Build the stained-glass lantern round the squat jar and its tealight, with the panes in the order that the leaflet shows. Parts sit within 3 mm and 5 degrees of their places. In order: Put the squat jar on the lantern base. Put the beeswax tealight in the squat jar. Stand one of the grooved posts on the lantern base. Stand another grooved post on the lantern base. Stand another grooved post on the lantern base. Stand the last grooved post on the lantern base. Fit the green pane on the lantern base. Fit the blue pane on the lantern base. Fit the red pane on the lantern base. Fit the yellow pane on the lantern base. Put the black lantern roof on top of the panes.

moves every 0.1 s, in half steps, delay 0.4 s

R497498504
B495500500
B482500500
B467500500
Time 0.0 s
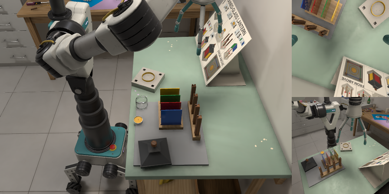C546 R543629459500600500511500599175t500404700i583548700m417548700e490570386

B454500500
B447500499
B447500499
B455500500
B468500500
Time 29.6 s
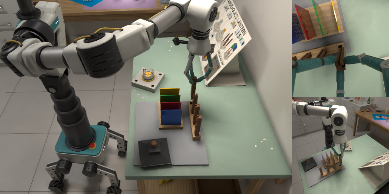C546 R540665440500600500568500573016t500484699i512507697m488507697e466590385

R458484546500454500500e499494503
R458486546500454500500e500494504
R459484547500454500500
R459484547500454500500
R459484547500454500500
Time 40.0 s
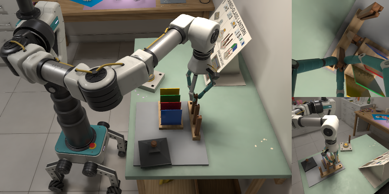C546 R541675425500600500400500500015t500488698i513507698m487508698e465609373

R498478501
R499460503
R497448504e498474505
R497452504
R496462502
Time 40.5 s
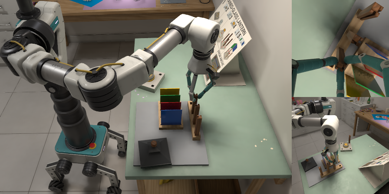C546 R541674425500600500400500500015t500487698i513507698m488507698e464608373

R496478502
hold
hold
hold
R499488503500504500500
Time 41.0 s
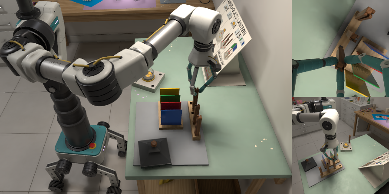C546 R541666425500600500400500500015t500487698i513507698m488507698e464604374

R497478504500510500500
R496458504500520500500
R492444506500528500500
R489434510500536500500
R485432514500542500500
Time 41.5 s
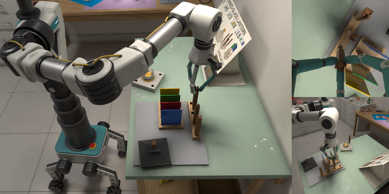C546 R541664425500600500400500502015t500487698i513507698m488507698e464603375

R480436519500544500500e496464509
R475442521498546501500e493464508
R470450526498544501500e492468506
R466460530500544500500e493472504
R462470535501544502500
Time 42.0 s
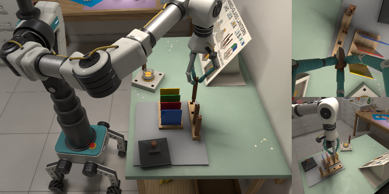C546 R539651427500600500404500529015t500487698i513507698m488507698e463596376

R456476538501546502500
R450484543501546502500
R445492547500544500500
R440502550500544500500
R437510554501544502500
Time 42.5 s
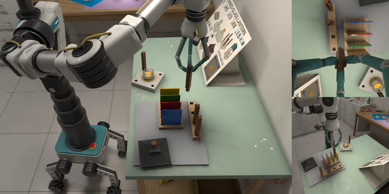C546 R531643433500600500420500560015t500487698i513507698m488507698e461590377

R433516558501546502500e491488496
R431522559501544502500e493486499
R429522560501544502500
R427522561501544502500
R428524563501546502500
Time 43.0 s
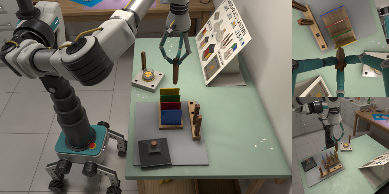C546 R519644444500600500445500584015t500487698i513507698m488507698e459587376

R428526563501546502500
R428524563501546502500e501482515
R429524560501544502500e500478518
R429522560500544500500
R429524560499544503500
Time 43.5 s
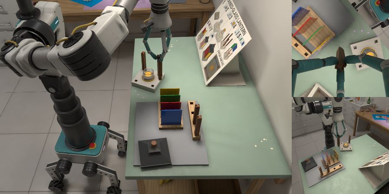C546 R503649457499600500477499597015t500487698i513507698m488507698e459583378

R430524562501546502500
R432526561501546502500
R439534553501544502500
R450542543501542502500
R467548528500538500500e507496519
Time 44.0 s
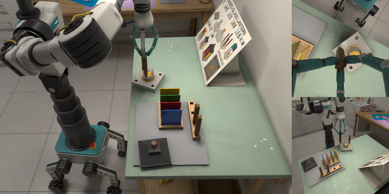C546 R488655470499600500512500599015t500487698i513507698m488507698e460578384

R481550516500532500500
R490544507
R496536504
R498522501
hold
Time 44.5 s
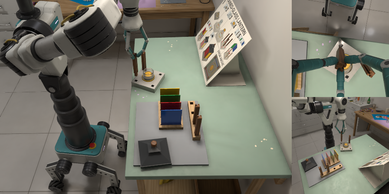C546 R478665479499600500542500591015t500487698i513507698m488507698e462575390

hold
hold
R499502503
R499506503
R497510504500502500500
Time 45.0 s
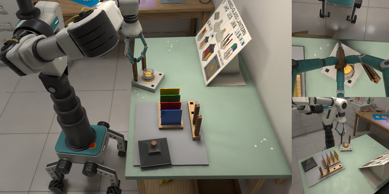C546 R478670479499600501545500590015t500487698i513507698m488507698e463578390

R496512502
R496518502
R498522501
R499524503
R499522503
hold
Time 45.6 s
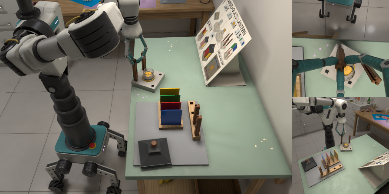C546 R478672479498600501545500589015t500487698i513507698m488507698e464579390

hold
hold
Ri497499499m503499499
Rt500501500i499500500m501500500
R498488501t500499500i501500500m499500500
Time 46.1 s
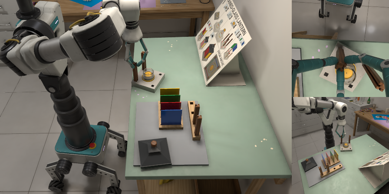C546 R478676479499600501545500589015t500487698i513507698m488507698e465581391

R498472501t500498500i501501500m499501500e488482495
R506446495t500497500i502501500m498501500
R518428482499502498500t500497500i502501500m498501500
R543436456499506498500t500496500i503502500m497501500
R567458429500510500500t500495501i502501501m497501501
R581478412498512501500i502502501m497502501
R587488405498514501500t500497501e476520443
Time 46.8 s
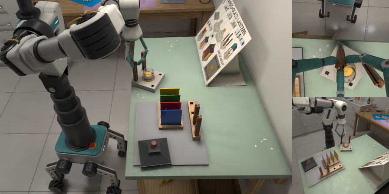C546 R479671478499600501545500589020t500485698i515508698m486509698e462577389

R586490408497514499500e478518451
R586490408499512498500e481520458
R586492408499512498500t500499500i501500500e483522462
R588492407497512499500e487520469
R586490408497514499500e490518476
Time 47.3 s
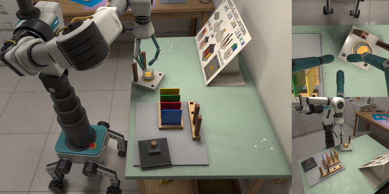C546 R494663461498600501552500585029t500479699i518511699m482511699e457580377

R586490408496514497500
R586490408498514496500
R586490408498512496500
R586490408499512498500e509516500
R585494411497512499500
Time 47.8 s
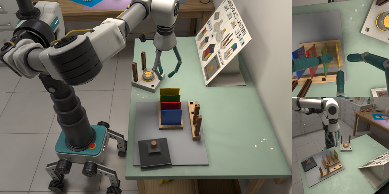C546 R514662440499600501561500580030t500478699i519511699m482511699e454584370

R576508420497512499500
R564524435498510496500
R539534458
R517532480
R503520496
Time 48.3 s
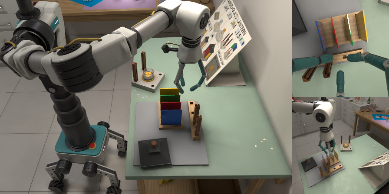C546 R534660419499600501568500573030t500478699i519511699m482511699e456588370

R499508503
hold
hold
hold
R496504502
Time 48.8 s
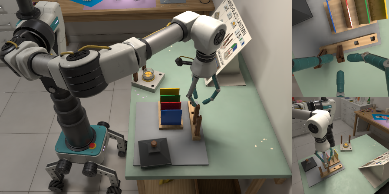C546 R541667411500600500571499571030t500478699i519511699m482511699e458592370

R496514502
R496528502e507510501
R499536503
R499534503
R497526504500500500500
R496514502
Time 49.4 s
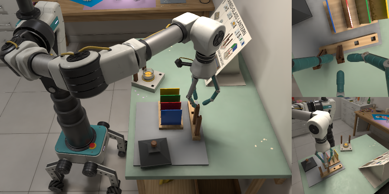C546 R541669411500600500571500571030t500478699i519511699m482511699e458593370

hold
hold
hold
Rt500502501i498499501m502499501
Rt500504500i495498499m504497499
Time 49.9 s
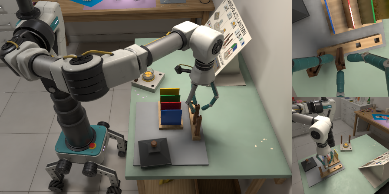C546 R541675411500600500571500571030t500478699i519511699m482511699e458595369

Rt500504499
Rt500505499i495497499m505497499
Rt500505499i496497499m505498499
Ri496497498m505498498
Rt500504499i496497498m504497498
Rt500505499
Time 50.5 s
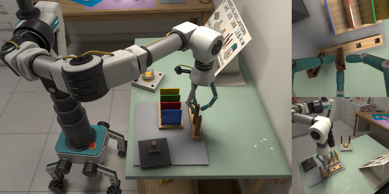C546 R541675411500600500571500571022t500482699i514509698m485508698e458595369

hold
hold
R499488503
R499478503
R499460503
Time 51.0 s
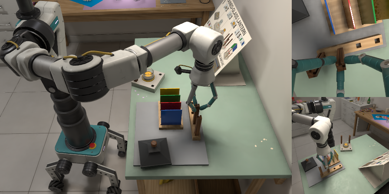C546 R541675411500600500571500571016t500485699i512507698m488507698e458595369

R497448504
R497450504
R497460504
hold
R498490501
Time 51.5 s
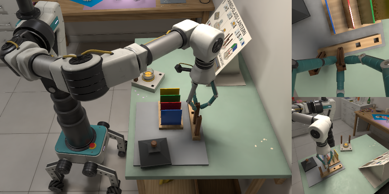C546 R541671411500600500571500571016t500485699i512507698m488507698e458593370

hold
hold
hold
R497484504500498500500
R498468505500494500500e500484509
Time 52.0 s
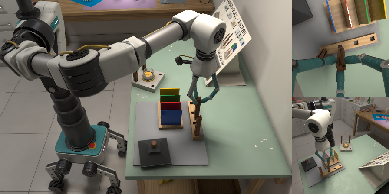C546 R541665411500600500571500571016t500485699i512507698m488507698e458592370

R496438511500484500500
R491416518498474501500
R483402533498466501500
R477402552498460501500
R468420574498456501500e503468528
R461444593498454501500e504470530
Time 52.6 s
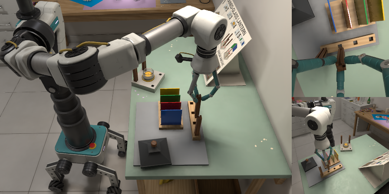C546 R541659412500600500566500575016t500485699i512507698m488507698e457588372

R453474608498458501500e507480528
R451496616498460501500e513488531
R448514620498464501500e519496533
R448522620500466500500e519498533
R448526620500468500500
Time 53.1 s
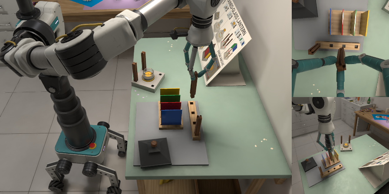C546 R534641428500600499537501593016t500485699i512507698m488507698e458580378

R448528620500468500500
R448528620499466503500
R448528620499466503500e529504557
R448528620498468501500e527502563
R447530618500468500500e526502565
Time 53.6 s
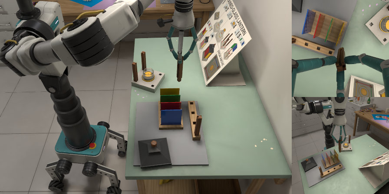C546 R524645452501600498513502599016t500485699i512507698m488507698e462579387

R452546609500466500500
R459560597501464502500
R470574566501468502500
R481574538500474500500
R491562513500484500500e513530503
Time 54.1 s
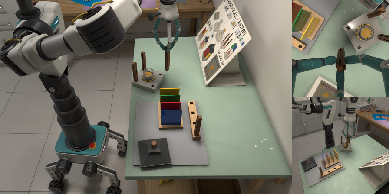C546 R513652478500600496488504599016t500485699i512507698m488507698e469580402

R496544504
R496524502
hold
hold
hold
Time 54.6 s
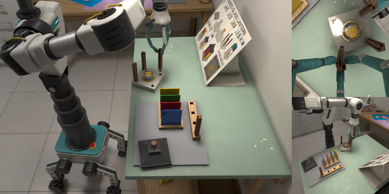C546 R508668489500600496468504595016t500485699i512507698m488507698e473587407

R501500502
R501504502
R501508502
R499512503
R499516503
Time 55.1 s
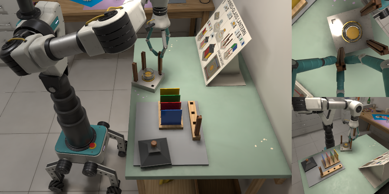C546 R508670489500600497468503595016t500485699i512507698m488507698e473587407

R499522503
R499522503
R496520502
R496512502
hold
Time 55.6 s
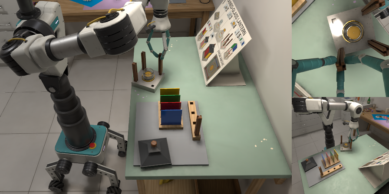C546 R508674489500600496468504595016t500485699i512507698m488507698e474589407

R499500503
hold
hold
Rt500502499i498499499m502499499
R498496501t500499500i500500501m500500501
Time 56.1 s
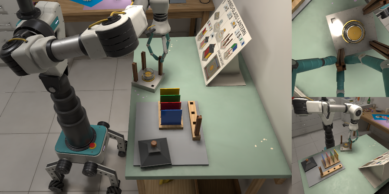C546 R508676489500600496468503595016t500485699i512507698m488507698e475591407

R498486501i501500500m499500500
R498470501t500498500i502501500m498501500
R503444487t500498500i502501499
R509426469502504499500t500497500i503502500m497502500e481468471
R522436433502508499500t500496500e475474445
R534458403502512499500i503501501m497502501e472488427
R541482381500512500500t500498500i502501501m497501501e471504416
R544490373500512500500i502501501e471512416
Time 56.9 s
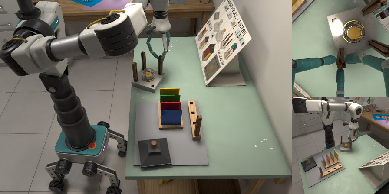C546 R509670488500600497468503595021t500483699i515509698m486508698e473588405

R544492373500512500500m498501501e470512421
R543492376500514500500t500499501
R543490376500514500500
R544490378500514500500
R543490376500514500500e470516444
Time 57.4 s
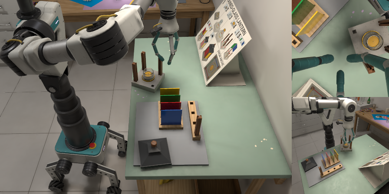C546 R517663464501600498476502597029t500479699i518510699m482510699e466587387

R543492376500514500500e471512452
R543492376499512498500e471512454
R544490378499512498500e478512464
R543490376499512498500e482516469
R542494378500514500500e485518474
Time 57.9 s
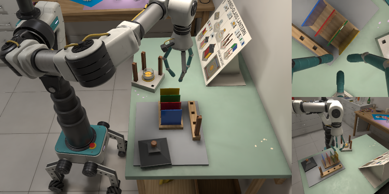C546 R527661436500600499486501599031t500478700i518511699m481511700e459590373

R537508390500512500500e489522479
R531522406500510500500e495522485
R520534441
R510534470499504498500
R501522493
